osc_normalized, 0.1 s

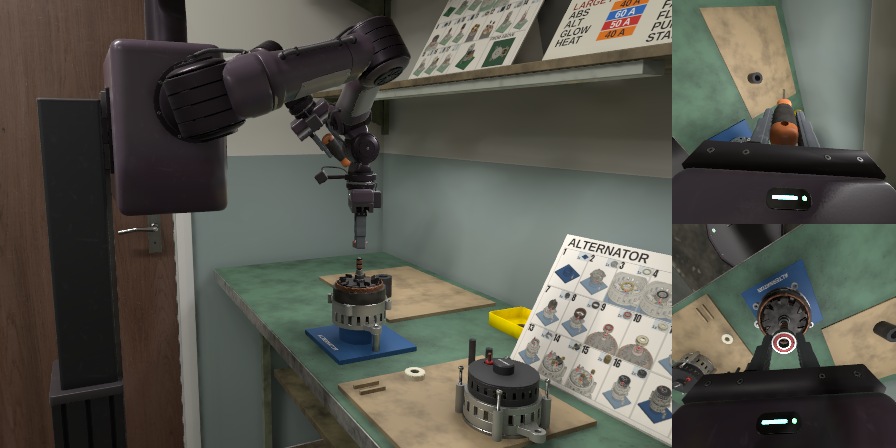R 464 63 238, 0 0 -100, 36 93 0, 33. L 513 313 436, 65 -1 -76, 71 -35 61, 31. Base. Camera -93 -1052 494, 40 90 -17, 91 -41 0

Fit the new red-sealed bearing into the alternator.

[-0.001, 0.001, -0.037, 0.000, 0.000, 0.000, 1.00, 0.000, 0.000, 0.000, 0.000, 0.000, 0.000, 0.58, 0.000, 0.000, 0.000]
